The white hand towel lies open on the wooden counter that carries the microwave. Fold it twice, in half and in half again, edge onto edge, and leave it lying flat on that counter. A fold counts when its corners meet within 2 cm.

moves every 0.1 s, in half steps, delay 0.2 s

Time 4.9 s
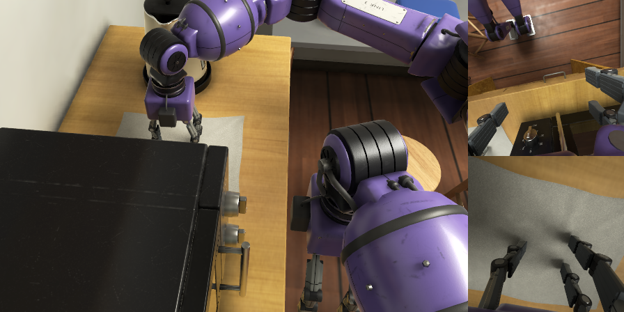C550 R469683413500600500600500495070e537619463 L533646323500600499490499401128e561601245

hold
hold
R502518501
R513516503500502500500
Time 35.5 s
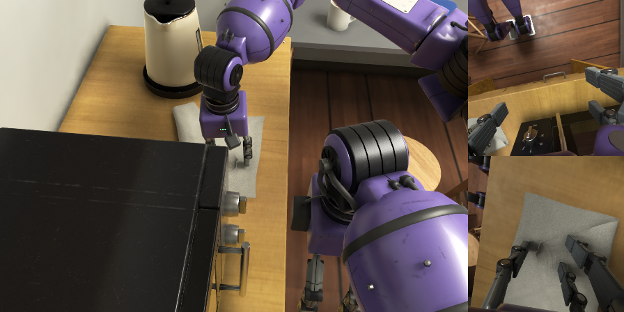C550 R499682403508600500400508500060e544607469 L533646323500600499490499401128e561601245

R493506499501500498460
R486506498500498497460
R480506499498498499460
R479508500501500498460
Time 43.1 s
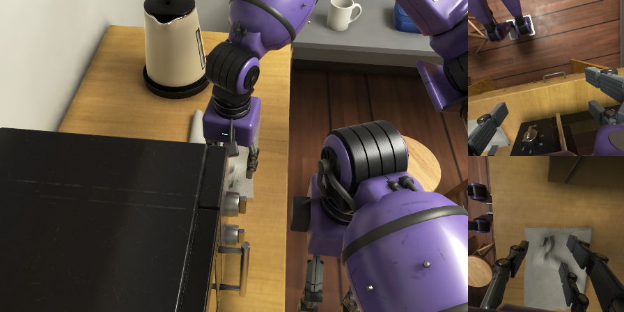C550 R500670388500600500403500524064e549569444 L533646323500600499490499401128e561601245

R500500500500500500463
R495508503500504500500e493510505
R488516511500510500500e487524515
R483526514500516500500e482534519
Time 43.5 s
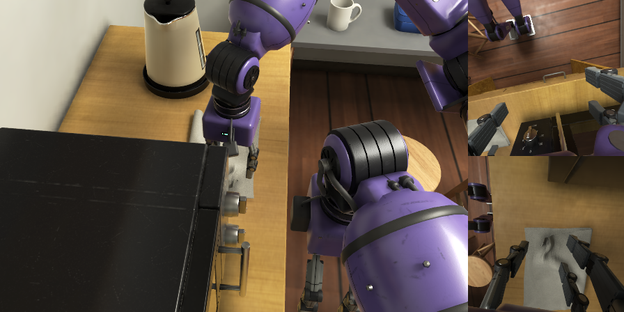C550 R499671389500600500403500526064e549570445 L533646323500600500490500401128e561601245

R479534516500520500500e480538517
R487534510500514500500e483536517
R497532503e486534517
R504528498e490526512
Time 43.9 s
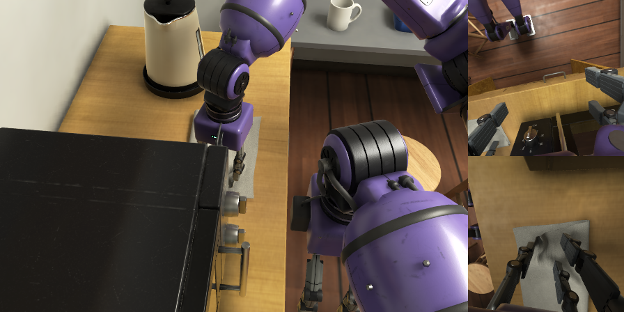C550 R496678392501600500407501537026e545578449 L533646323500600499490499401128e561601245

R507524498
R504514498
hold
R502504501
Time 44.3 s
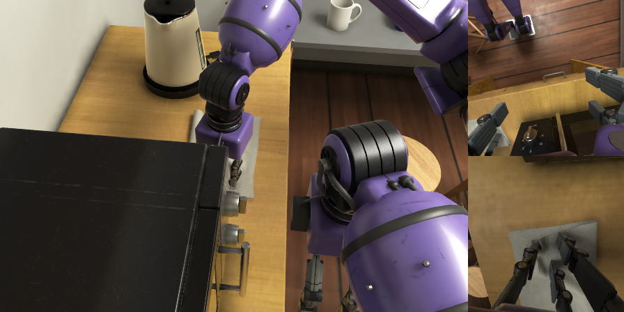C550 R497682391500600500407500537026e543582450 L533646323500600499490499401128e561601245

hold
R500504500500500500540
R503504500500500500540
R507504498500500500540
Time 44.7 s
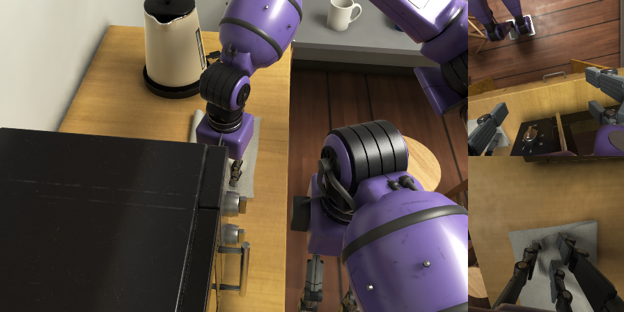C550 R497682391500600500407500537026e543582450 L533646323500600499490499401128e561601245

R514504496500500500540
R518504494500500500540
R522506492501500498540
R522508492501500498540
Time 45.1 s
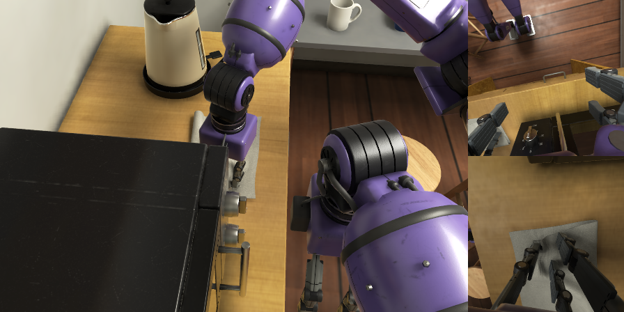C550 R499682390499600500407500537026e544581450 L533646323500600499490499401128e561601245

R519510493501500498540e502486488
R514512496498502499530e503482481
R508508496498500499500e503486487
hold
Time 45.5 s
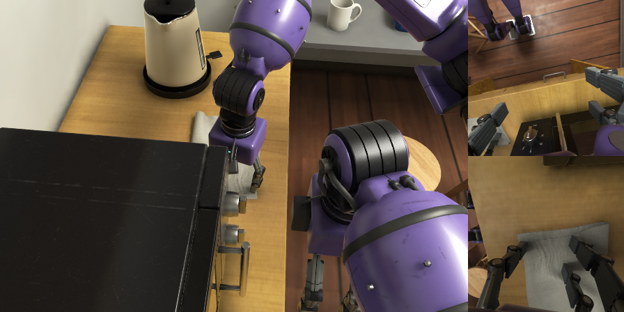C550 R503684389500600500407500538085e545578448 L533646323500600499490499401128e561601245

hold
hold
R502488501
R502470501e507500516
R501454506500492500500e512504529
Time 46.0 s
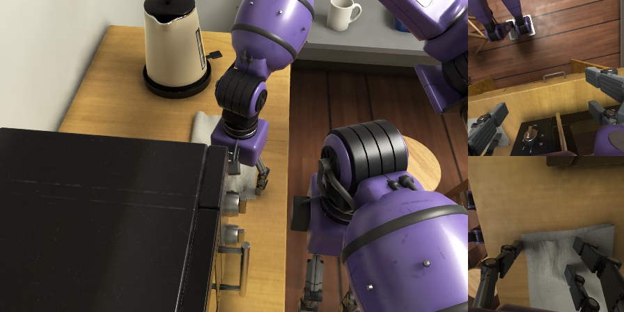C550 R503683389500600500407500537084e545577448 L533646323500600499490499401128e561601245

R500452513500482500500e516502531
R502458517500476500500e513510534
R500468518500474500500e510516535
R500480516501478498500e506512524
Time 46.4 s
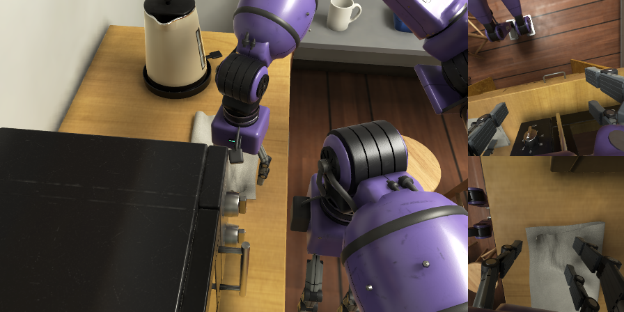C550 R504674391499600500404500529084e548578455 L533646323500600500490500401128e561601245

R499486510501484498500
R499492504
R502498501500498500500
hold
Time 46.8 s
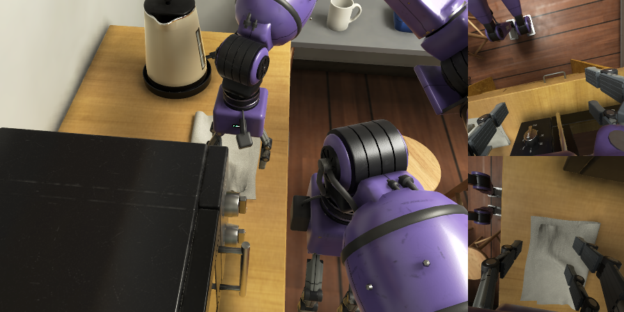C550 R504669394500600500401500514084e550579458 L533646323500600500490499401128e561601245

hold
R497500519500492500492
R497500541500482500500
R496502570498472499500e522536560
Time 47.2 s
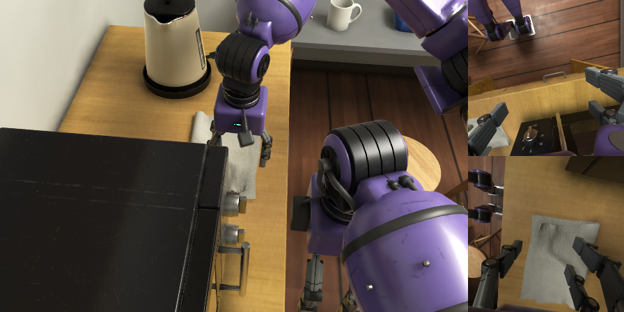C550 R504669394500600500401500513084e550580460 L533646323500600500490499401128e561601245

R495502590500462500500
R494502604500458500500
R494498604500456500500
R494500604501456498500
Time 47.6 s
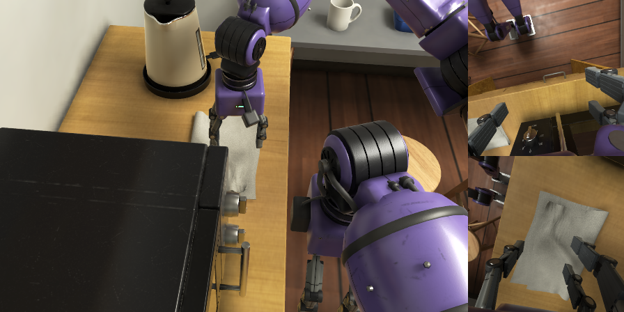C550 R503669411500600500401500488076e558587474 L533646323500600500490500401128e561601245

R493500596501458498500e542518543
R495500574502468501500e534508528
R497500550502478501500
R498500524
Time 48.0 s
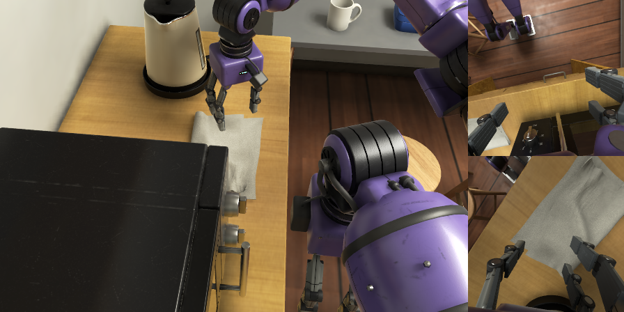C550 R502669433500600499409500458076e568591484 L533646323500600500490500401128e561601245

hold
hold
hold
hold
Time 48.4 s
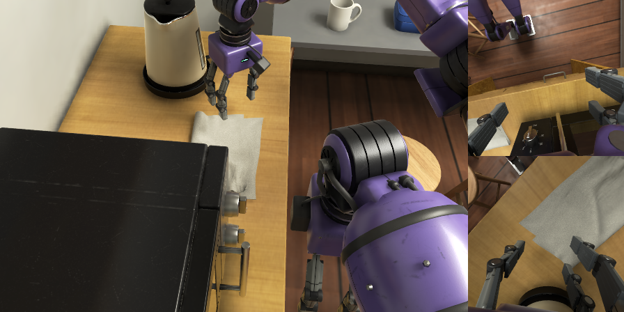C550 R501669438500600500412500452076e569592486 L533646323500600499490499401128e561601245

hold
R499508502500494500497
R497518503500488500500
R497532503499484502500
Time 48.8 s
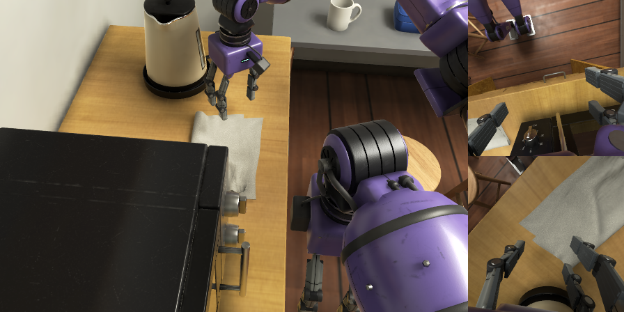C550 R501670437500600500413500450076e569592486 L533646323500600499490499401128e561601245

R496540505499482502500
R496540505499484502500
R499538502500490500500
R500532500
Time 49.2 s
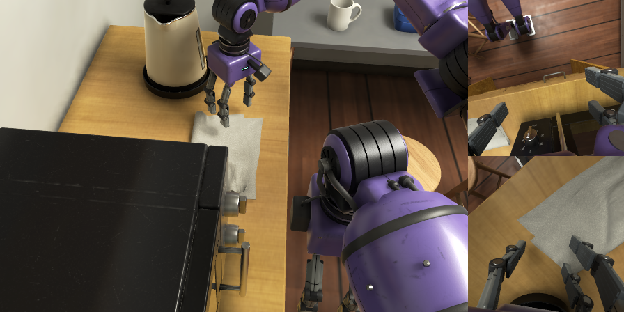C550 R501678438499600499420499440073e568595486 L533646323500600499490499401128e561601245

R500526500
R500514500
hold
R502504501500500500500
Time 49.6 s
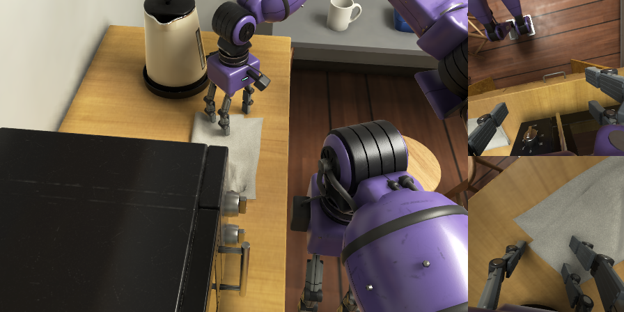C550 R500683438499600499421499438073e566597486 L533646323500600499490499401128e561601245

hold
R500504500501500498484
R498502499
R495502496
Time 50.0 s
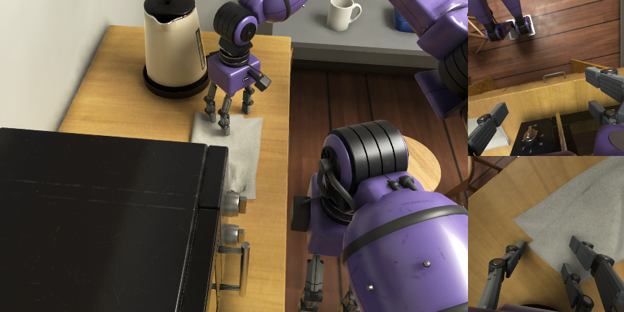C550 R501683438498600499421498438073e567597486 L533646323500600499490499401128e561601245

R492502494
R492502494
R497504497
hold
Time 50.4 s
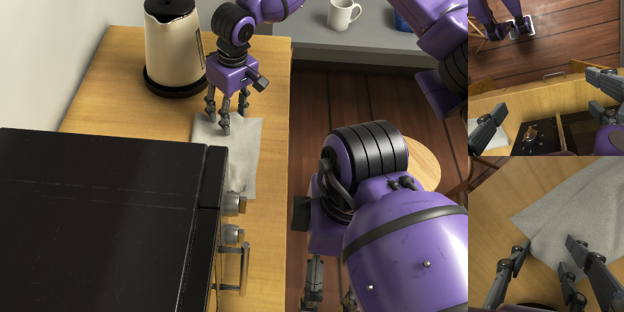C550 R499683437498600500421498438057e565597485 L533646323500600499490499401128e561601245

R498502499505500491500
R498500499511500483500e466488469
R497500497
R500504500504500495500
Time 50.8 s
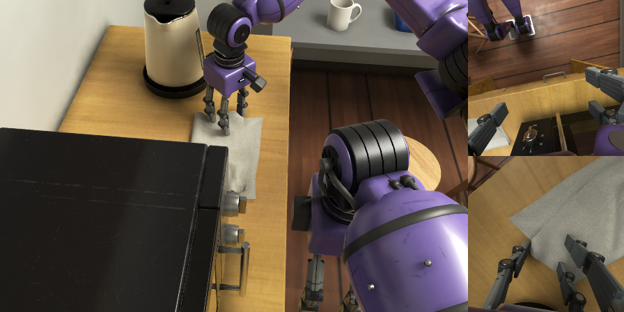C550 R499682437504600503421505438057e562596482 L533646323500600499490499401128e561601245

R503504503
hold
hold
R497504497501500498490
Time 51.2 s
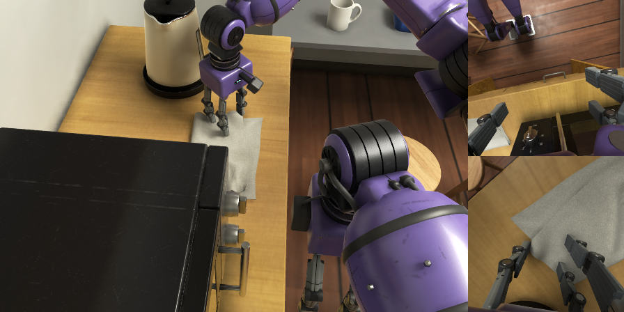C550 R499682437505600504422507438057e561595481 L533646323500600499490499401128e561601245

R495506496501500498490
R491506492500500497490
R486506488500500497490
R485508487501500498490
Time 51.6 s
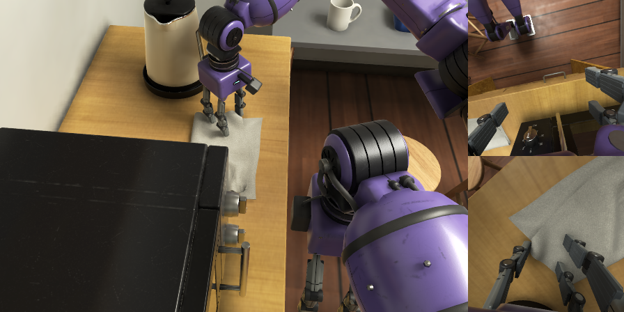C550 R497682436505600504422507438046e559596480 L533646323500600499490499401128e561601245

R483508489501500498490
R485508490501500498490
R488506490501500498490
R491506492501500498490
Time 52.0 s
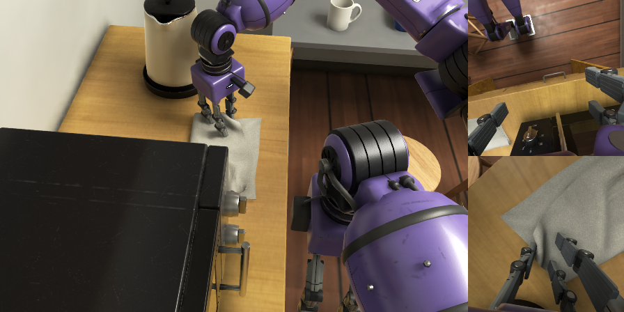C550 R494682433506600505422507438028e555596477 L533646323500600499490499401128e561601245

R493504496500502500490
R498504499500502500490
R500504500500500500492
R500502500500500500495
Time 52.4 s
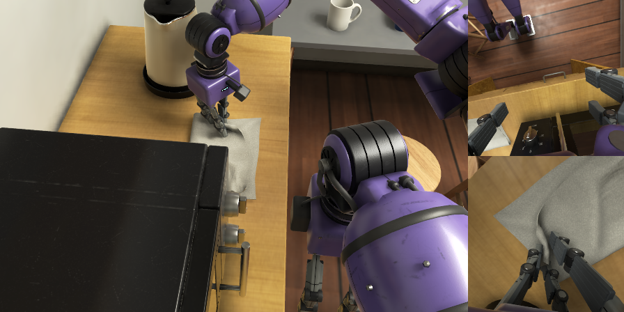C550 R492683432506600505421508439009e554596476 L533646323500600499490499401128e561601245

hold
hold
hold
R503492500
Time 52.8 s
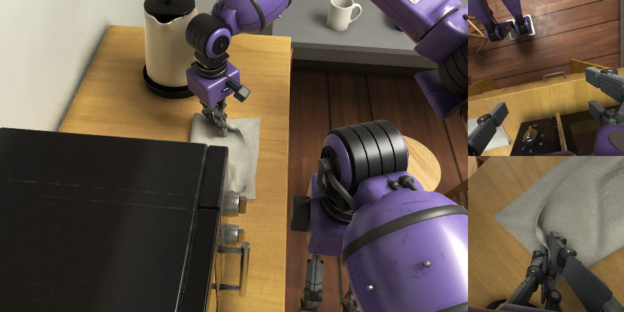C550 R492683432506600505421508439000e554596476 L533646323500600499490499401128e561601245

R507482498500502500500
R515474497500506500500
R524476496500510500500
R531486494498510499500
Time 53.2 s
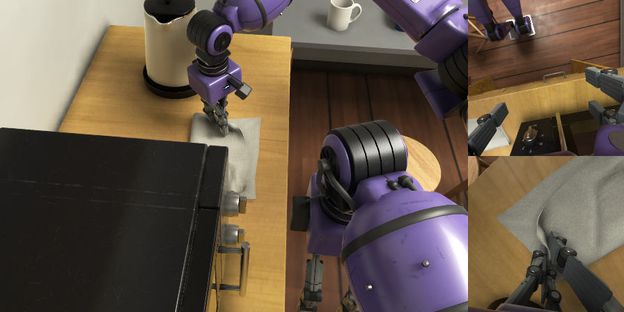C550 R494679431506600505420508440000e556595477 L533646323500600499490499401128e561601245

R532494493498510499500e516488508
R529502493501510498500
R525506495501508498500
R515504497
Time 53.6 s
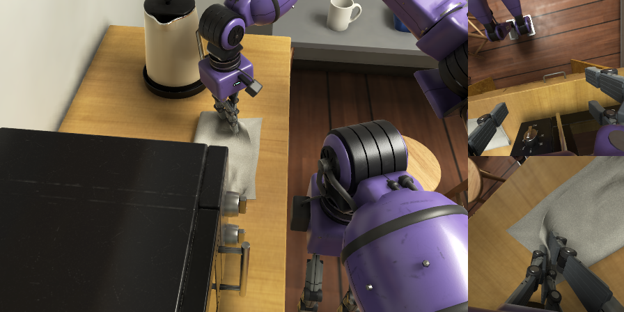C550 R501678430506600504416508447000e559593479 L533646323500600499490499401128e561601245

hold
R500500500
hold
R500502500
R505504497497500503500
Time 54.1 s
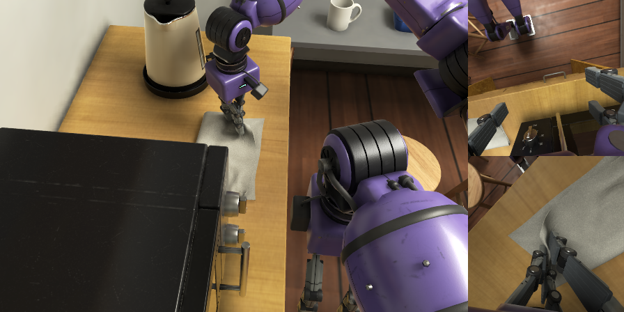C550 R502678429507600504415508448000e560593479 L533646323500600499490499401128e561601245

R509508495495500509500
R509512495495500509500
R507516498495500509500
hold
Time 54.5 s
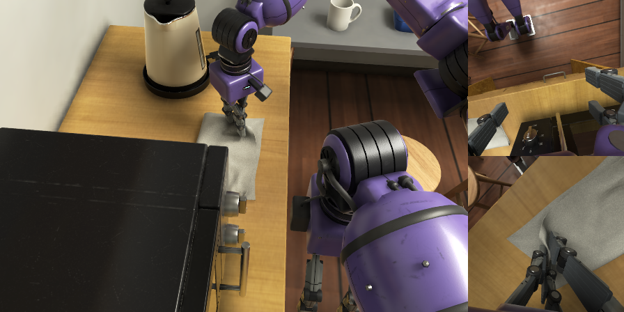C550 R504680429502600502415503448000e562594482 L533646323500600499490499401128e561601245

hold
hold
R500500500500500500540
R500500500500500500540
R500500500500500500540
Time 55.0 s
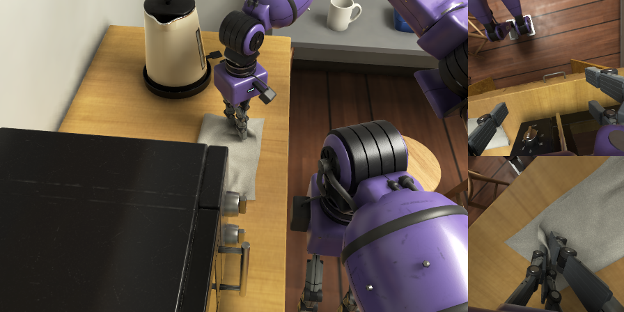C550 R504681429500600500414500448000e564594483 L533646323500600499490499401128e561601245

R500500500500500500540
R500500500500500500540
R500500500500500500540
R500500500500500500540
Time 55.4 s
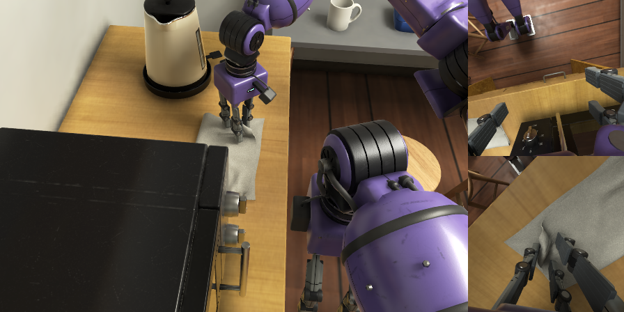C550 R504681429500600500414500448041e564594483 L533646323500600499490499401128e561601245

R500500500500500500532
hold
hold
R502500501
